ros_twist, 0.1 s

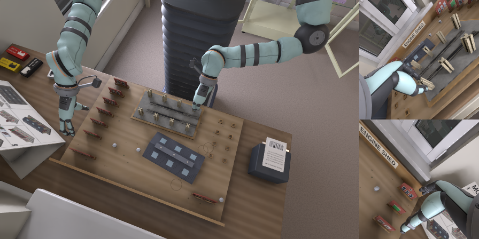R 633 -246 148, 0 0 -100, 100 0 0, 81, tips 13 -10 103, 18 89 104, 3 90 105. L 402 109 72, 2 1 -100, -100 1 -2, 3, tips 14 -29 105, 14 -51 105, 6 -38 52. Base. Camera 770 132 758, -39 -9 -92, -33 94 4

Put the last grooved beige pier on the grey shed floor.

right_twist: {linear: {x: 0.000, y: 0.000, z: 0.000}, angular: {x: 0.00, y: 0.00, z: 0.00}}
right_gripper: {position: 0.081}
right_thumb: {thumb_x: 0.000, thumb_y: 0.000, thumb_z: 0.000}
right_index: {index_x: 0.000, index_y: 0.000, index_z: 0.000}
right_middle: {middle_x: 0.000, middle_y: 0.000, middle_z: 0.000}
left_twist: {linear: {x: -0.002, y: 0.000, z: -0.021}, angular: {x: 0.00, y: 0.00, z: 0.00}}
left_gripper: {position: 0.000}
left_thumb: {thumb_x: 0.000, thumb_y: 0.000, thumb_z: 0.000}
left_index: {index_x: 0.000, index_y: 0.000, index_z: 0.000}
left_middle: {middle_x: 0.000, middle_y: 0.000, middle_z: 0.000}
cmd_vel: {linear: {x: 0.000, y: 0.000}, angular: {z: 0.00}}
